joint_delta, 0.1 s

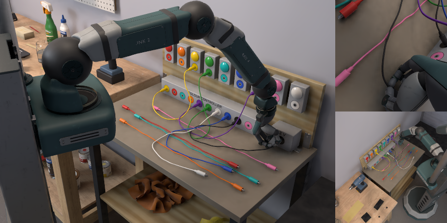R joints -1 75 65 27 -111, 706 -28 885, 40 -56 -73, -15 74 -65, 0, tips 18 38 106, 20 54 108, 6 45 63. Torso joints 824. Base. Camera -62 -852 1656, 35 79 -51, 91 -41 -1

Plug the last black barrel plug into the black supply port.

R500500501499500501t501510495i502490494m500500500 B500500500
